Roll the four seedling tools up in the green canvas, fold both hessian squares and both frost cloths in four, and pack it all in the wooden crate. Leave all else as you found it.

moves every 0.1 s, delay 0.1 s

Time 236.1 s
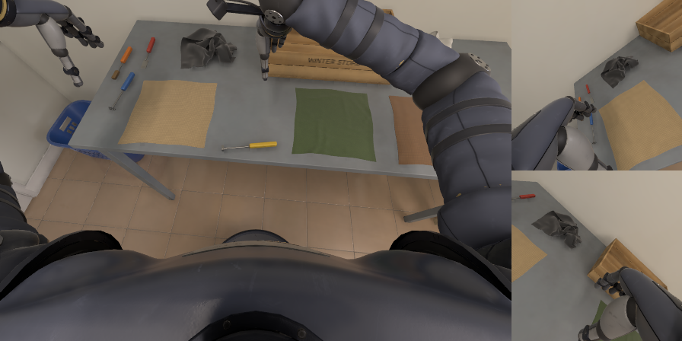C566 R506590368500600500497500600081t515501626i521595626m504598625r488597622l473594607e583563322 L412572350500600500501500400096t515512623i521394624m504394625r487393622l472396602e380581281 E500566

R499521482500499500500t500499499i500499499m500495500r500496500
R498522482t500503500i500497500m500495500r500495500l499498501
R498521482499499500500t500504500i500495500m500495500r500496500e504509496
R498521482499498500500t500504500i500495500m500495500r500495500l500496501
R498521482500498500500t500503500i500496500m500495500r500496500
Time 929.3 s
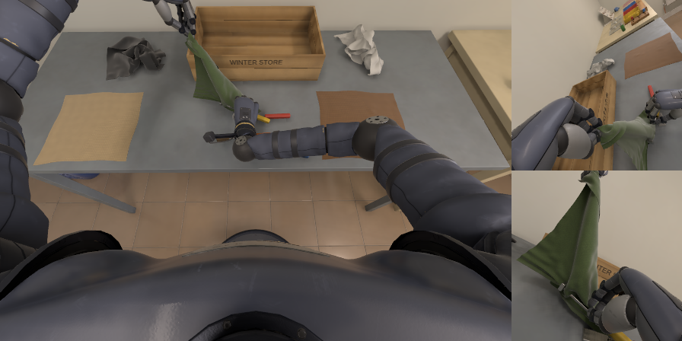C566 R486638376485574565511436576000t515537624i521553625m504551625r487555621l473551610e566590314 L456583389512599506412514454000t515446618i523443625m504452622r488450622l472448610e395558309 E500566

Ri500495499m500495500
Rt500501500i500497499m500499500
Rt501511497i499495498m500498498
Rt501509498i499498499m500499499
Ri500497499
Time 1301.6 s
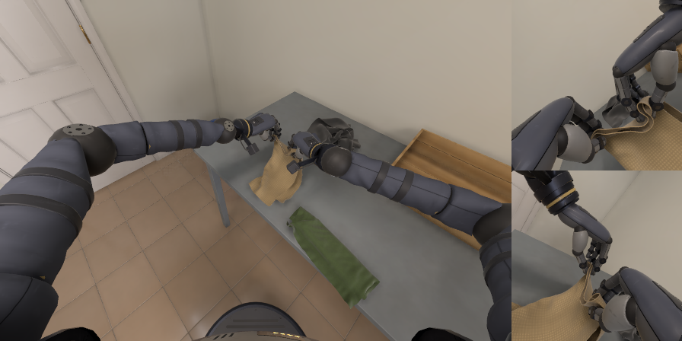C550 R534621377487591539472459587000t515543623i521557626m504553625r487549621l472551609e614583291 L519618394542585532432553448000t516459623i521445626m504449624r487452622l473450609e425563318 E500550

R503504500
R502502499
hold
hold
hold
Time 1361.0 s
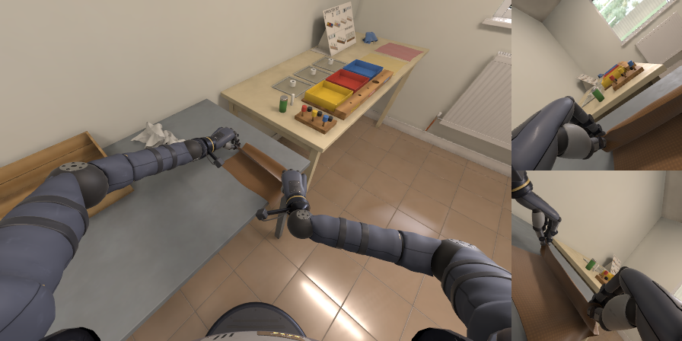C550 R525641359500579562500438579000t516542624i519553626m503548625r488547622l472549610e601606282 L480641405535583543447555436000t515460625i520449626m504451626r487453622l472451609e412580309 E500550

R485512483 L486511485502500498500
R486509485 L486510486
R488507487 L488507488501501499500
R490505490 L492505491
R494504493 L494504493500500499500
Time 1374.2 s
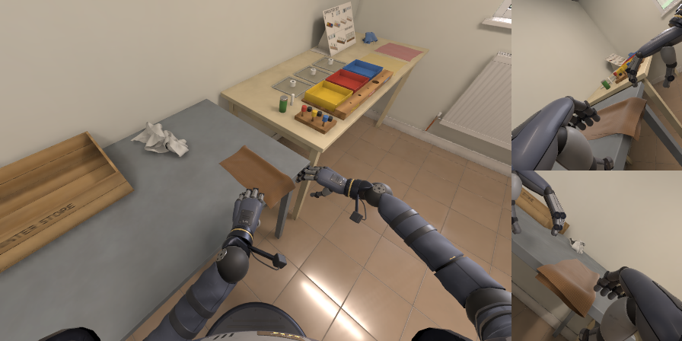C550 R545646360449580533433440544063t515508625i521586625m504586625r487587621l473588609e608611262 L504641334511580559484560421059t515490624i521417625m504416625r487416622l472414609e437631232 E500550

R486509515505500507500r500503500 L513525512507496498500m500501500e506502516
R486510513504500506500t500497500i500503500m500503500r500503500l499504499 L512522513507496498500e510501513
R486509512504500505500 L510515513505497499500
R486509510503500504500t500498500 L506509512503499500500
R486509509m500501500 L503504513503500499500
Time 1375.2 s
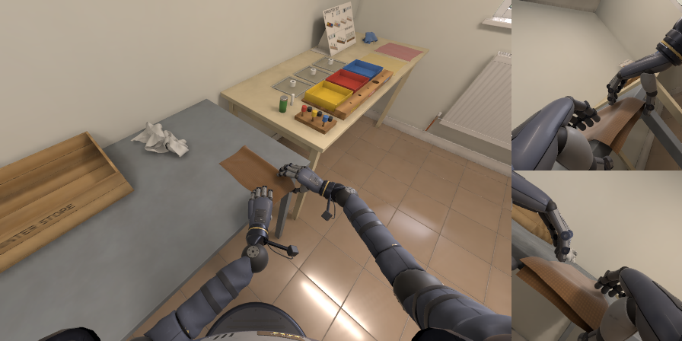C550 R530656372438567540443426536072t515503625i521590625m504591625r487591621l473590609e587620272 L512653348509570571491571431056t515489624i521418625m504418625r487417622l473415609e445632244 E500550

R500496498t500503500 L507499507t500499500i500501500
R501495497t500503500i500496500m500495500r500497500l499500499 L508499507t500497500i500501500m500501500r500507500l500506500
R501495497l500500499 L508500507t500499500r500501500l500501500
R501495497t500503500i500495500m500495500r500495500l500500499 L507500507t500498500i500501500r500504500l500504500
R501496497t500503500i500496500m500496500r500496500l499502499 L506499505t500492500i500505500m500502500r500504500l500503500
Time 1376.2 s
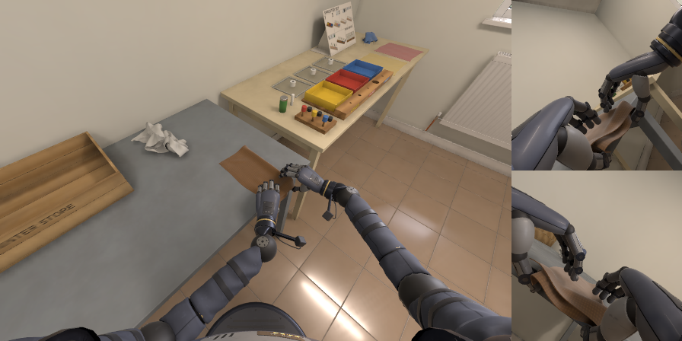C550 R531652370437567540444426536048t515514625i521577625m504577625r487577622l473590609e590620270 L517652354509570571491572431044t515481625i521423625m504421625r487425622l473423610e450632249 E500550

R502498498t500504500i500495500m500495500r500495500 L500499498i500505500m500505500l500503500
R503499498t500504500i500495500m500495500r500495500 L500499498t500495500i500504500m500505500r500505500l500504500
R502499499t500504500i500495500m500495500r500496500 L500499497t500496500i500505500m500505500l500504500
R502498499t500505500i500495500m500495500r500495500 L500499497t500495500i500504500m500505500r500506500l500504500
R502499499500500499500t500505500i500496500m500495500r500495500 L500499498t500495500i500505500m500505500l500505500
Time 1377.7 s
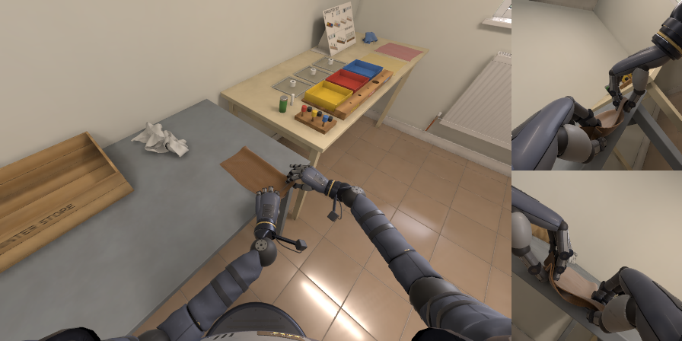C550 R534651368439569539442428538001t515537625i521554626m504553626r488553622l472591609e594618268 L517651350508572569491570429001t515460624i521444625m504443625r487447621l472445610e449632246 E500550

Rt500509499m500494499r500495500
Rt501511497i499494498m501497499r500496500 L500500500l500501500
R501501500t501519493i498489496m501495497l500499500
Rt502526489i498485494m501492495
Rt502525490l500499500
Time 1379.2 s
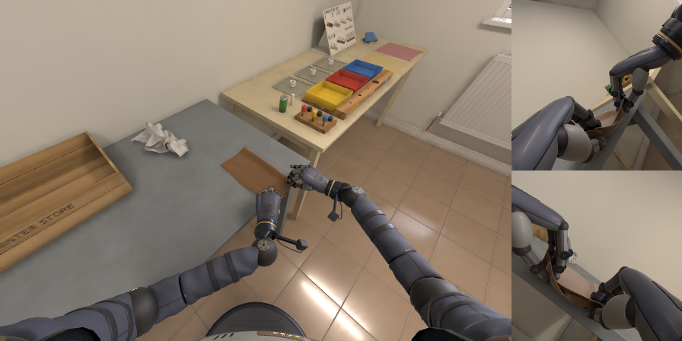C550 R534651368439569539442428537000t516540625i523553626m503552626r488547622l472588610e594618268 L517651350508572569491570429001t515460624i521445625m504444625r487449622l472447610e435626270 E500550

Le491481537
Le495479536
Le498477535
Le501476534
Le504475533
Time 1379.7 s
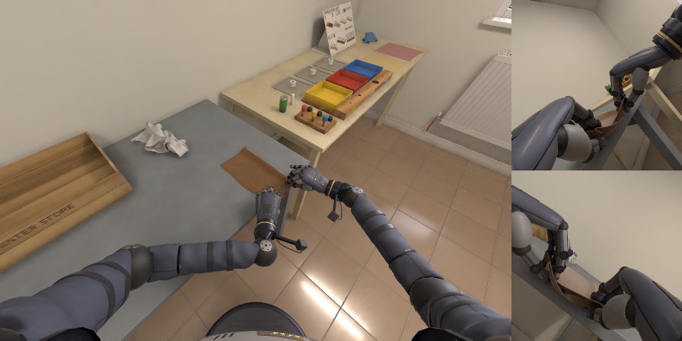C550 R534651368439569539442428537000t516540625i523553626m503552626r488547622l472588610e594618268 L517651350509572569491570429001t515460624i521445625m504444625r487449622l472447610e432614290 E500550

Le507474531
Le510473529
L500500500e510478522
Le505489510
hold
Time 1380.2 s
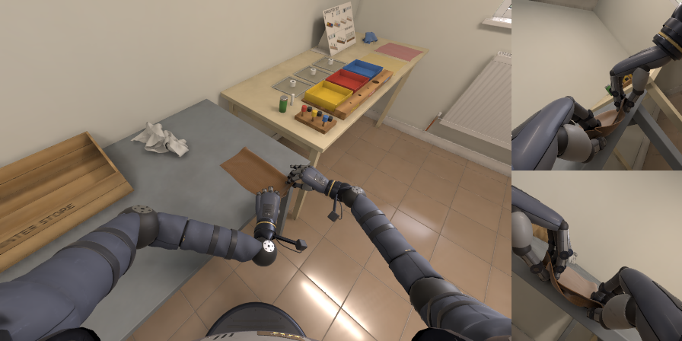C550 R534651368439569539442428538000t516540625i523553626m503552626r488547622l472588610e594618268 L517651350509572569491570429001t515460624i521445625m504444625r487449622l472447610e436602303 E500550

hold
R500495500499501498500 L500495500499500501500
R501488501498501497500 L499488500497500501500
R501479501498501497500 L498479500496501500500
R501472501498501496500 L498473500495502500500e488484510
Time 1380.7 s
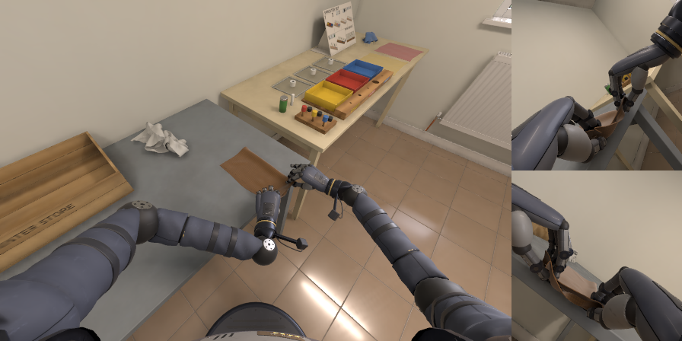C550 R534648368442572538440430540000t516540625i523553626m503552626r488547622l472588610e599616268 L516648350508574567491567427001t515460624i521445625m504444625r487449622l472447610e433600304 E500550

R500466500497502495500 L498467500493502501500r500501500l500501500e489480513
R500461501496503494500e529474508 L499462501492502502500e488478512
R501456501496503494500 L500458501491503502500e489476512
R500453501496503494500 L500456501491503502500e490474512
R500453501496503495500 L500456500492502501500t502482493e494474512
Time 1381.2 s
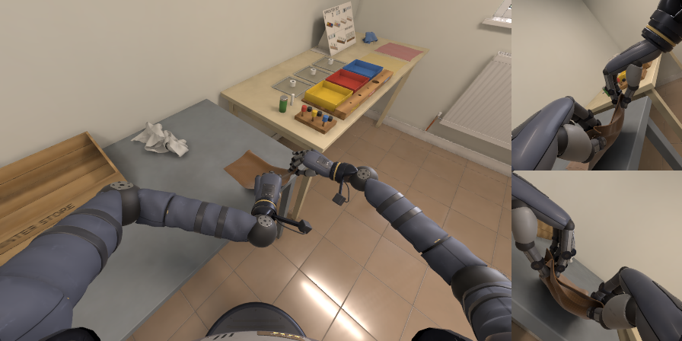C550 R534630368450579536436439546000t516540625i523553626m503551626r488547622l472588610e611604271 L516630350509582557486557419001t515460624i521445625m504444625r487450622l472448610e428590310 E500550

R501453500497502496500 L500456499493501501500e497475511
R504453497498501496500 L503455496493501502500e503477511
R508452494498500497500 L507455493494500502500t502481492m501506497e509478511
R512453491498500498500 L511456490495500501500e514478511
R514455489498500498500 L513457488496500501500
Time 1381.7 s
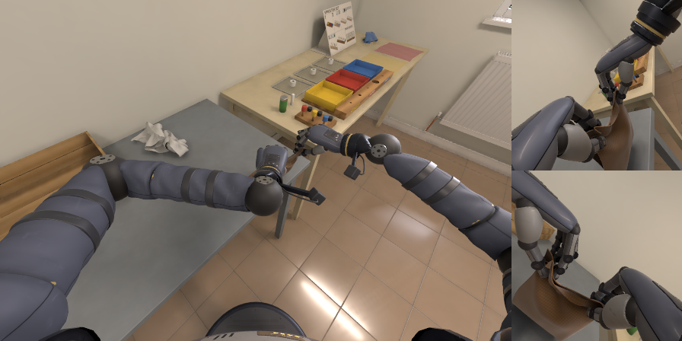C550 R536605366457585532433447551000t516540625i523554627m503551626r488547622l472588610e622587277 L518605348509589545483546413001t515459624i521444626m504443625r487450622l472448610e429576316 E500550

R514460488498500498500 L513462486497500501500
R514464488 L513467486497499501500
R515470487500500499500 L514473486
R516476487 L514478486500500500500e522487504
R512485490 L510487489
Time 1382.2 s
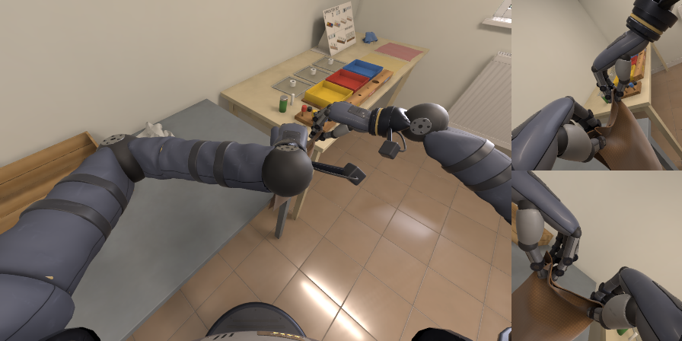C550 R543585359460586530431450552000t516540625i523554627m503551626r488547622l472588610e629575274 L525586341507592540482540410000t516459624i521444626m504444625r487450622l472448610e440568320 E500550

R507493495 L506496493
R503504499 L501505498
R501512501 L499513500
R501519502 L499521500
R502522502 L500525500
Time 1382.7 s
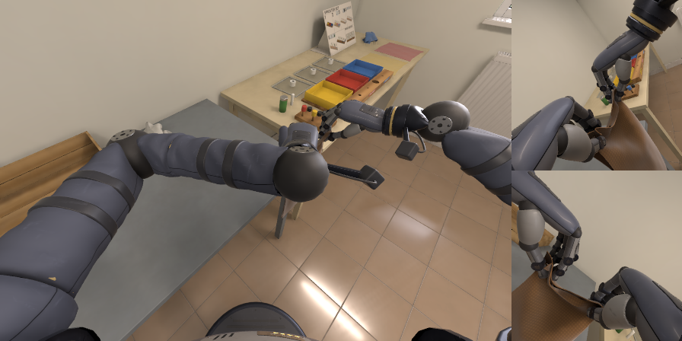C550 R546584355460586530431450552000t516540625i523554627m503551626r488547622l472588610e631574269 L528585338508591540482541410000t516459624i521444626m504444625r487450622l472448610e444568320 E500550

R501521501 L500523500
R501518501 L499519500e497507498
R501510501 L499511500
hold
hold
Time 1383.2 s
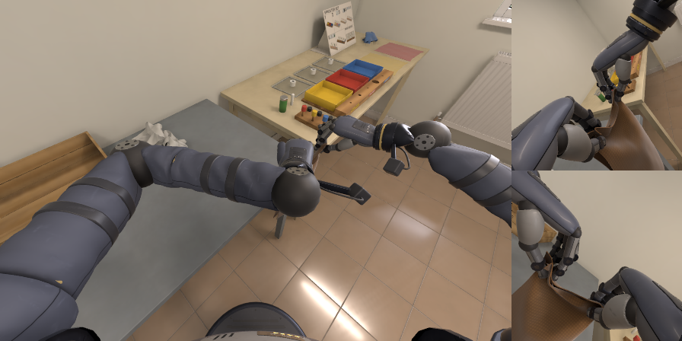C550 R546594355460587530431450552000t516540625i523554627m503551626r488547622l472588610e631576268 L528594338508591540482541410000t516459624i521444626m504444625r487450622l472448610e443571319 E500550

hold
hold
hold
hold
hold
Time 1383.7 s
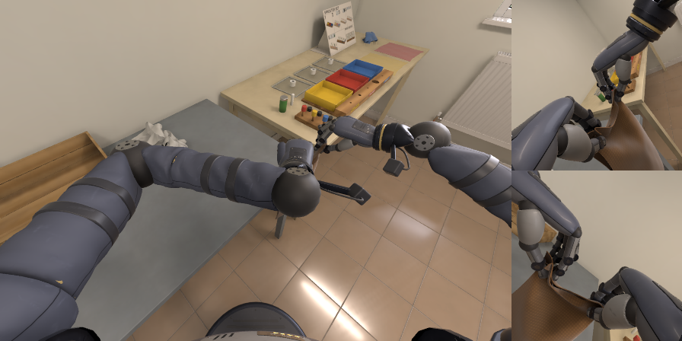C550 R546594355460587530431450552000t516540625i523554627m503551626r488547622l472588610e631576268 L528594338508591540482541410000t516459624i521444626m504444625r487450622l472448610e443571319 E500550

hold
hold
hold
hold
hold
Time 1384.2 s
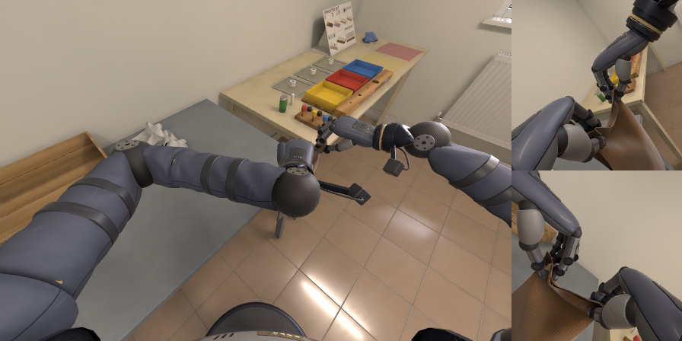C550 R546594355460587530431450552000t516540625i523554627m503551626r488547622l472588610e631576268 L528594338508591540482541410000t516459624i521444626m504444625r487450622l472448610e443571319 E500550

hold
hold
hold
hold
hold
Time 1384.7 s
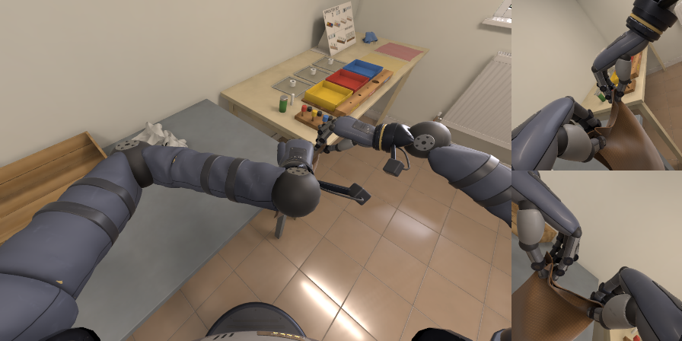C550 R546594355460587530431450552000t516540625i523554627m503551626r488547622l472588610e631576268 L528594338508591540482541410000t516459624i521444626m504444625r487450622l472448610e443571319 E500550

hold
hold
hold
hold
hold
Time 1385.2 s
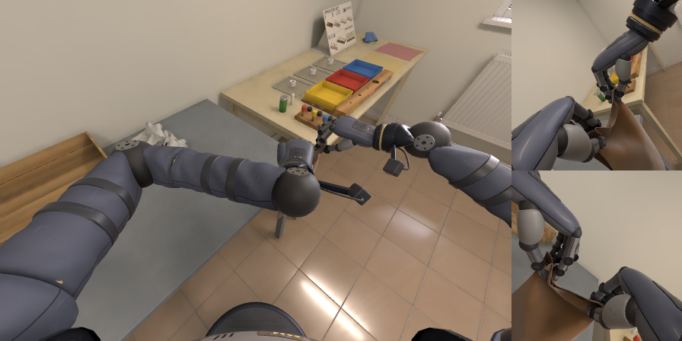C550 R546594355460587530431450552000t516540625i523554627m503551626r488547622l472588610e631576268 L528594338508591540482541410000t516459624i521444626m504444625r487450622l472448610e443571319 E500550

hold
hold
hold
hold
hold
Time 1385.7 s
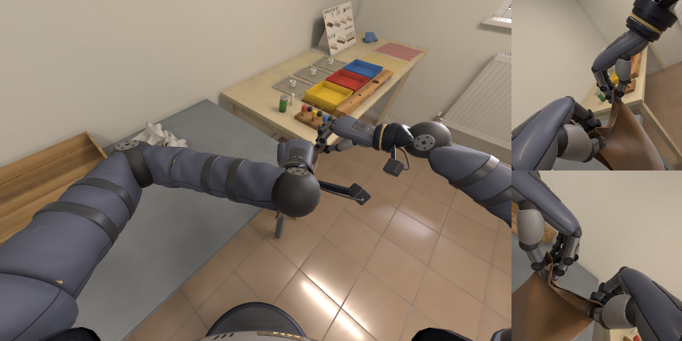C550 R546594355460587530431450552000t516540625i523554627m503551626r488547622l472588610e631576268 L528594338508591540482541410000t516459624i521444626m504444625r487450622l472448610e443571319 E500550

hold
R496502507 L494505505
R490506512 L489509510
R484510518 L483513516
R481513522 L479514520
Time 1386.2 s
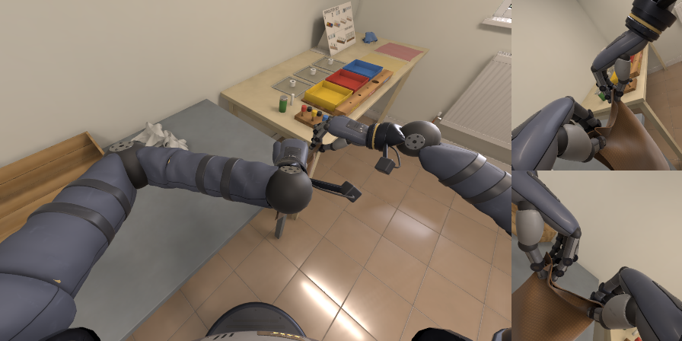C550 R542596360460587530431450552000t516540625i523554627m503551626r488547622l472588610e627580273 L524597342508591540482541410000t516459624i521444626m504444625r487450622l472448610e437572319 E500550

R480513523 L477515521
R480512522 L478515521e473500495
R480512522 L478514521e475500494
R480512522 L478513521e476502493
R480511522 L478513521e477501493
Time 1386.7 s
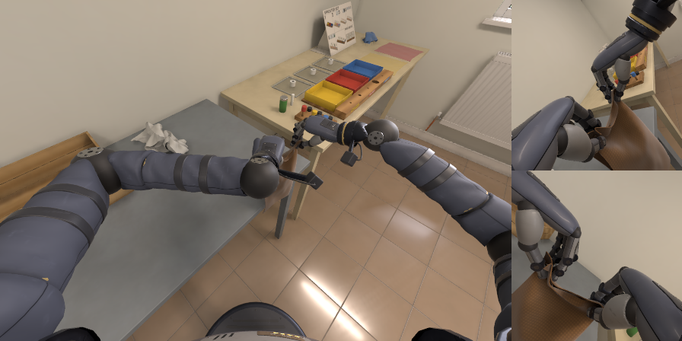C550 R530604371460587530431450552000t516540625i523554627m503551626r488547622l472588610e616587285 L513604354508591540482541410000t516459624i521444626m504444625r487450622l472448610e423573315 E500550

R480510522 L478513521
R480510522 L478512521
R481509522 L478512520
R481509522 L478511520
R480509522 L478511521
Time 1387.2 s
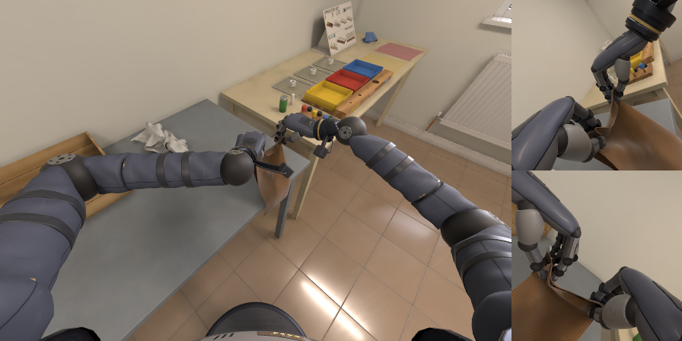C550 R519610383460587530431450552000t516540625i523554627m503551626r488547622l472588610e603591295 L501610365508591540482541410000t516459624i521444626m504444625r487450622l472448610e412574311 E500550

R481509522 L478511521
R481509522 L478511520e486496494
R481508521 L479511520
R482507520 L479510519
R483507519 L480509518
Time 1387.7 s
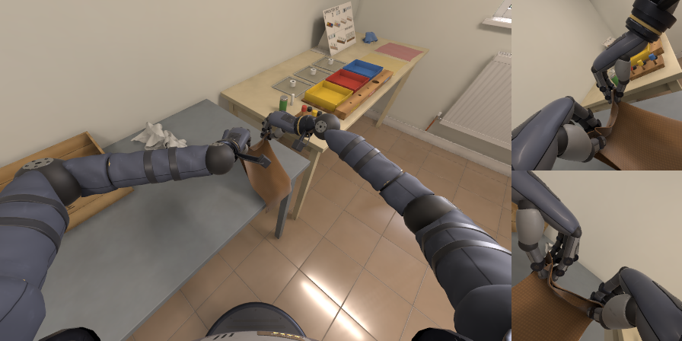C550 R508615394460587530431450552000t516540625i523554627m503551626r488547622l472588610e589592303 L491616376508591540482541410000t516459624i521444626m504444625r487450622l472448610e405573308 E500550

R483506519501500500500 L480509518
R483506519501500501500 L480509518
R484506518 L481509517
R486505517502500501500 L483508515
R488504514 L485507513
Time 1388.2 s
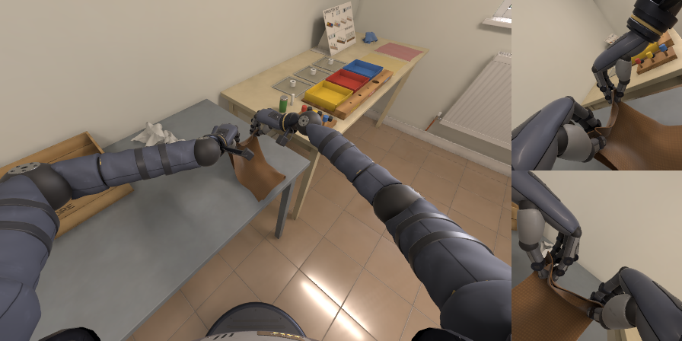C550 R499618402459586530431449552000t516540625i523554627m503551626r488547622l472588610e578592308 L482619385508591540482541410000t516459624i521444626m504444625r487450622l472448610e402573306 E500550

R491503511501501501500 L488506510
R494502508501501501500 L491504507
R498501505 L494503504
L497502501
hold
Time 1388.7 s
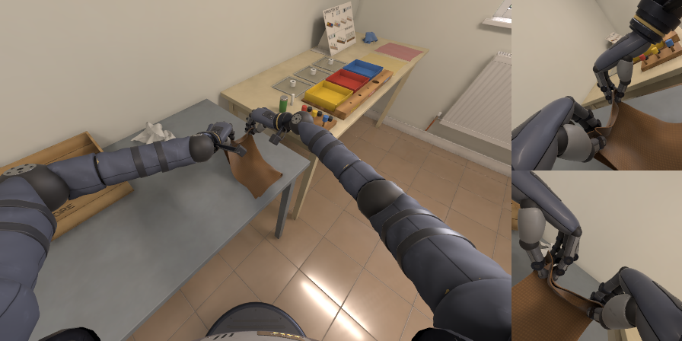C550 R495620406457585531432447551000t516540625i523554627m503551626r488547622l472588610e569591310 L478620389508591540482541410000t516459624i521444626m504444625r487450622l472448610e401573305 E500550

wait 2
R501499501
R501502501501500500500 L498505499
R500507500 L498510499501500500500e500503499
R500513499501500501500 L497515498502499500500
R500518499 L497519497503499500500
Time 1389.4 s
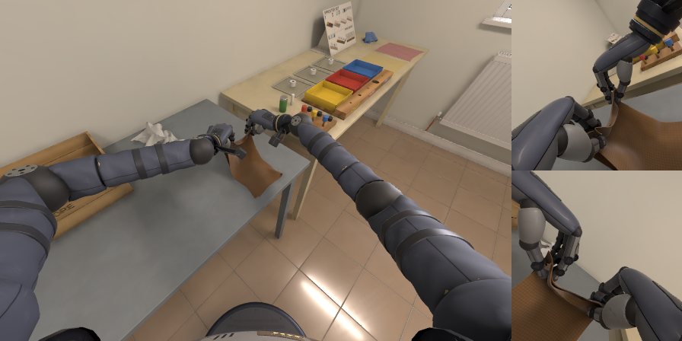C550 R495623406457584532433446551000t516540625i523554627m503551626r488547622l472588610e568593310 L477623389508591541483542411000t516459624i521444626m504444625r487450622l472448610e401575305 E500550

R504520495501500501500 L500521493504499500500
R509519489502500502500 L505521488504499500500
R514518485502500503500 L511520484504498500500
R518516482502501503500 L516518480504497500500
R519516481502501502500 L517517479503498499500e509517496
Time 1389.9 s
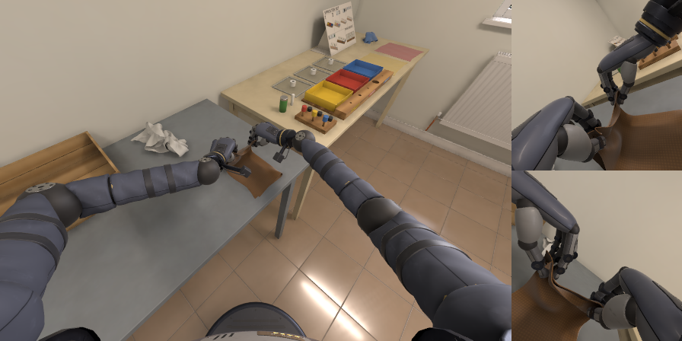C550 R500633400454582535435442549000t516540625i523554627m503551626r488547622l472588610e573602302 L482633382508587548485549414000t516459624i521444626m504444625r487450622l472448610e404585301 E500550

R518515482502500502500 L515516481503498499500e509515497
R516513483502500503500 L513514482504498500500
R516512483502500503500 L514514482503498500500
R517510484502500503500 L514513482503498500500
R517510484502500502500 L514511483503499500500
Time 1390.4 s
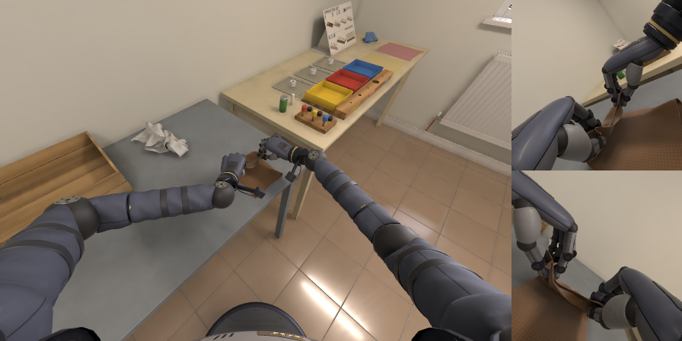C550 R508640391450578537438438548000t516540625i523554627m503551626r488547622l472588610e580609293 L490639374507585553489553416000t516459624i521444626m504443625r487450622l472448610e408592300 E500550

R516510485502500502500 L513511484503499500500
R515509486502500502500 L512511484502498500500
R514509487 L512510485502498500500e512510498
R514509488501500501500 L512510486
R513507489501500502500 L511509487501499500500
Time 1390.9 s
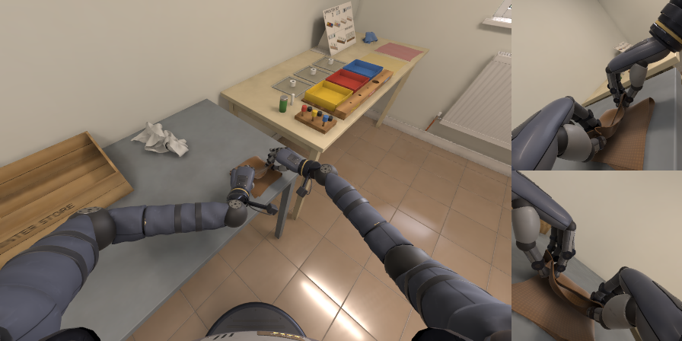C550 R516645382448576540440434546000t516540625i523554627m503551626r488547622l472588610e585615282 L498645365506582557491557419000t516459624i521444626m504443625r487450622l472448610e416600298 E500550

R511506491 L509508488501498500500
R509505493 L507506490
R508503495501500500500 L505505492501499500500
R506502497 L502504495
hold
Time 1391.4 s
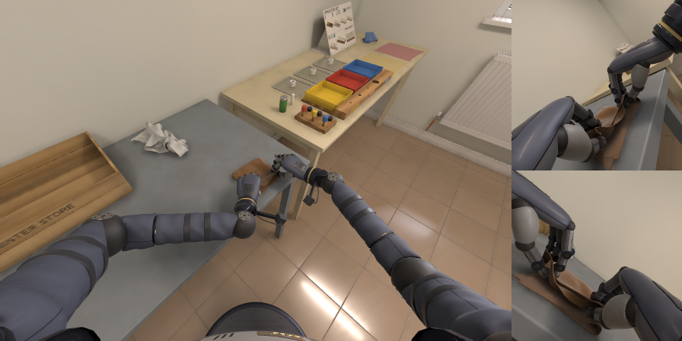C550 R520648378447574540441433545000t516540625i523554627m503551626r488547622l472588610e587617277 L501647361506581558493559419000t516459624i521444626m504443625r487450622l472448610e419604296 E500550

L499501499
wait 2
R501499502t501521492i497486495m501494497r500501500l500499500 L499501500t501484494m500506498
R501498503t500512495i498492497m501498498r500504500l500488502 L499500501t500493497i500505498m500502499r500496500l500496500
R500498504t499498498i498503498m501506499r499509501l500482501 L499499502t500503500i500499499m500499499r500492500l500494500
R500498504t499500499i499502499m500503499r500503499l501476498 L500499503t499506501i500497500m500498500r501492500l500492500
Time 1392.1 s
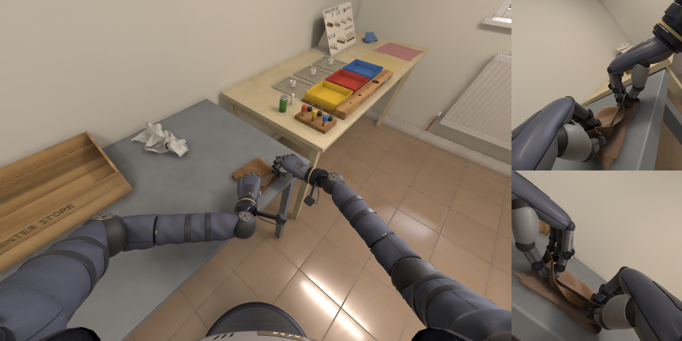C550 R520648379447574540440433545000t516539625i522553626m504552626r488549622l472578612e587617277 L501647361506581558493559419001t516459624i521443626m504443626r487448622l472446610e419604296 E500550

R500497503t499491499i499511498m500511500r500511500l503486496 L500499503t499512501i500493500m500494500r500491500l500491500
R499497502t499494500i500507499m500505500r500507500l500495498 L500498502t500507500i500495500m500496500r500495500
R499497501t500490500i500509500m500509500r500509500l499507500 L500498501t500507500i500494500m500494500r500493500l501493500
R499497500t500495500i500503500m500504500r500506500l499506500 Lt500503500i500497500m500497500r500496500
R500497500500500501500t500493500i500506500m500507500r500509500l500508500 L500498500t500506500i500494500m500493500r500493500l500493500
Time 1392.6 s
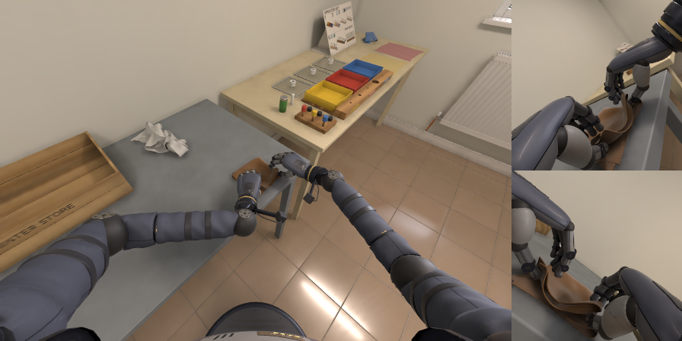C550 R520646380447574540441433545020t515529624i521565625m504564625r488563622l472566609e587616278 L501646362505581558493559419020t515471624i521435625m504436625r487435622l473433610e420603297 E500550

R500498499501500501500t500496500i500503500m500504500r500506500 L500498500501500500500t500503500i500497500m500497500r500497500l500496500
R500499499501500501500t500494500i500506500m500506500r500507500l500506500 L500498500t500507500i500494500m500493500r500494500l500493500
R501498499501500501500r500504500 L500498499501500500500t500504500i500497500m500497500r500497500l500497500
R501497499501500501500t500494500i500506500m500506500r500505500l500506500 L500497499502500500500t500507500i500493500m500493500r500493500l500494500
R502498499501500501500 L500498499502500500500t500503500i500497500m500497500r500497500l500497499
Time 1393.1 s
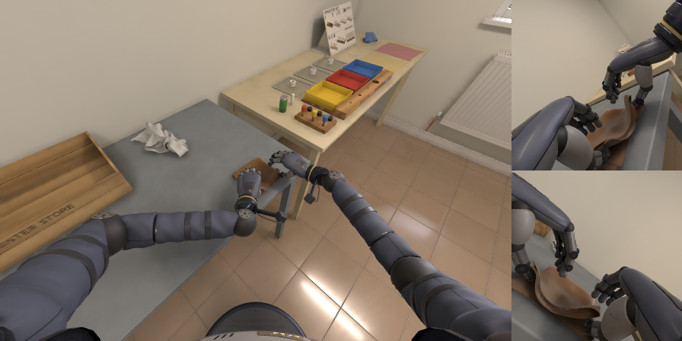C550 R520645380445573541442431544033t515523624i521571625m504571625r487572622l473573609e587617278 L501645362505580560493560420034t515477624i521429625m504429625r487428622l473426610e419603297 E500550

R503498498t500494500i500505500m500505500r500505500l500506500 L500498497502500500500t500508500i500493500m500493500r500493500l500493499
R506498495500500501500r500504500 L499497493502500500500t500504500i500497500m500497500r500497500l500497500e498499500
R511498491501500502500t500494500i500505500m500505500r500506500l500505500 L499496487502500500500t500508500i500492500m500492500r500492500l500492500e496500498
R515497488r500504500l500503500 L498495482502500500500t500503500i500497500m500497500r500497500l500497500e496503495
R516495488t500494500i500505500m500505500r500504500l500504500 L499495480t500505500i500495500m500495500r500495500l500495500e496503494
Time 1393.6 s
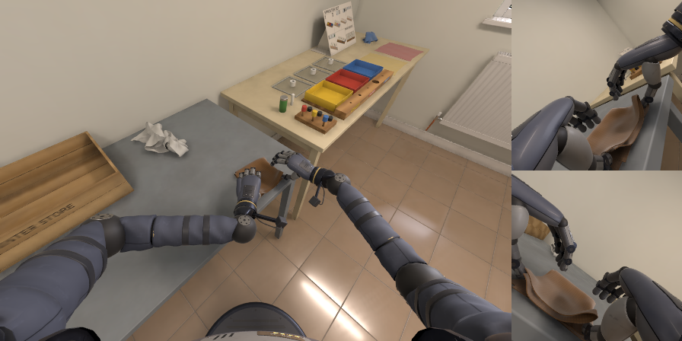C550 R525644376444571543443429543049t515515624i521579625m504579625r487580622l472582609e591618273 L501643357505577563493563423054t515487624i521419625m504419625r487418622l472416609e418604295 E500550

R514491489499500499500r500503500 L499491481500499500500i500497500e497502496
R512482490497502496500t500497500i500503500m500503500r500503500l500503500 L501482483497497500500
R509472490495504494500t500498500i500502500m500502500r500503500l500502500 L502473485494495500500
R507466491493504493500e543463508 L503467488493493500500e509496508
R505465491493504492500r500501500e536462511 L503467489492493500500e513495511
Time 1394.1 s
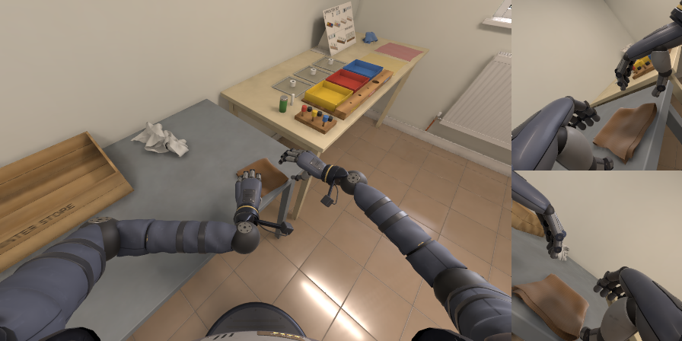C550 R531634371451577541441436549058t515510624i521583625m504584625r487584622l472587609e603611271 L501634348502581559498559419059t515490624i521416625m504416625r487416622l472413609e418605295 E500550

R503469493494504493500e521475507 L503471492492494501500
R502476496495504495500 L502477494494496501500
R502486498496503497500 L501487497496498500500
R501495499 L500495499499499500500
L500499500
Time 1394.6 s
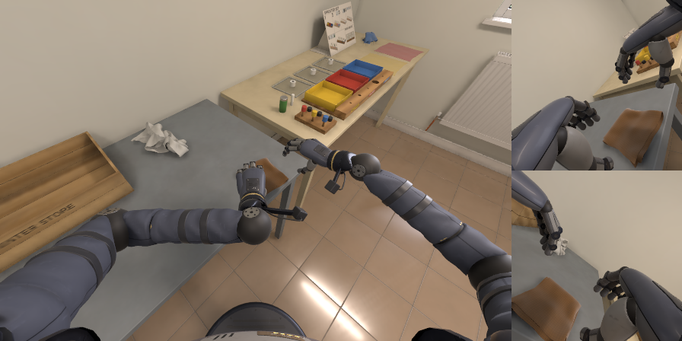C550 R533622368461585536438447558059t515510624i521584625m504584625r487585622l472587609e614599274 L502622344497587550504550413059t515490624i521416625m504416625r487416622l472413609e423603299 E500550

hold
R499500500 L499500500
R496497502499500499500 L491496502498498500500
R493493505498500498500 L481491504496496500500
R488489509497501497500e487504514 L469486507495494499500
R485487511496502495500e480508518 L459482509493492499500
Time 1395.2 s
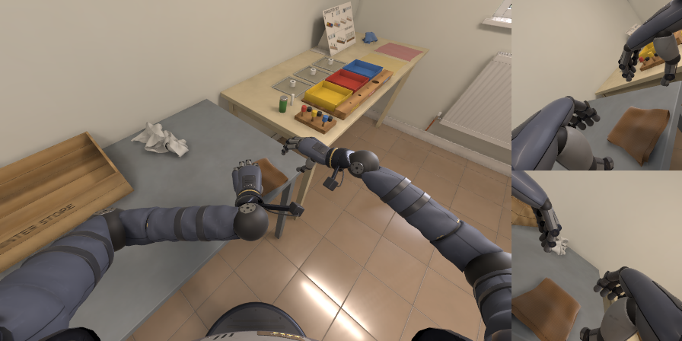C550 R531620369462586535437449559059t515510624i521584625m504584625r487585622l472587609e613599276 L498620345496588547507547412059t515490624i521416625m504416625r487416622l472413609e421602299 E500550

R483486512496502495500e475509520 L454482511492492499500
R482487513496502495500e472508521 L454485511492492499500
R481490513496501495500e472505522 L454489512493493499500
R480494513496501496500e472503521 L454492514493494499500
R479497513496501496500e470503519 L453495515494494498500
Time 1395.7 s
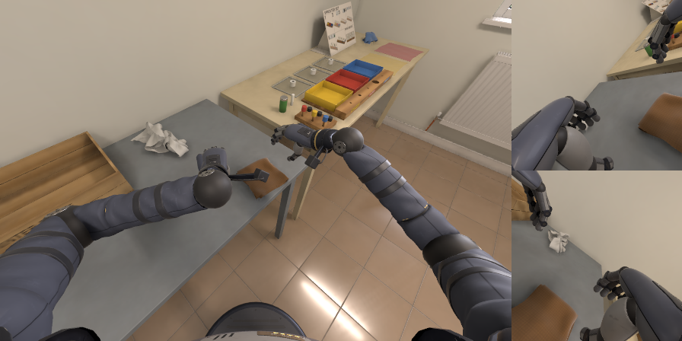C550 R521614376472592528435461565059t515510624i521584625m504584625r487585622l472587609e596603290 L471612351492594532522533408059t515490624i521416625m504416625r487416622l472413609e401593295 E500550

R478499513497500496500e469502518 L453498515494494498500
R476499512497500497500e469501517 L453500515494494499500
R475499512497500497500e469499517 L453500517495495499500
R474499511497500497500e469497516 L453501518495496499500
R473500511497500497500e469496515 L454502518496496498500
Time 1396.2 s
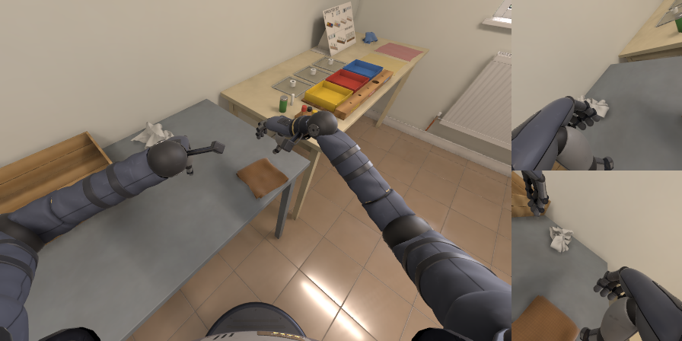C550 R508613383478595521433470567059t515510624i521584625m504584625r487585622l472587609e579603299 L444611360492598520532522408059t515490624i521416625m504416625r487416622l472413609e386585285 E500550

R474499510498500497500e471494513 L457503517497496498500
R476499509499500497500 L461503515497497499500
R480500507499500498500 L469503512497498499500
R486500504 L478503509498498499500
R493500502 L489501505
